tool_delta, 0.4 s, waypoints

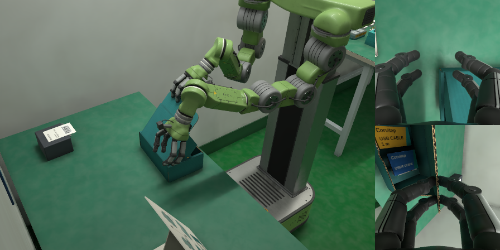R -32 790 1175, -67 64 -36, -57 -77 -30, 0, tips 18 -7 145, 18 5 146, -18 7 146, -18 -6 145. L -71 869 934, -40 89 -19, -50 -4 87, 55, tips 18 35 147, 18 -36 146, -18 -36 147, -18 36 147. Base. Camera 1830, 1 62 79, 100 -1 0

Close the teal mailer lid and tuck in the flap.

R500500499500500500500t500526484i500464473m500462472r500535475 L492570549491499497501t501500500i500500500m500500500r500500500 B500500500
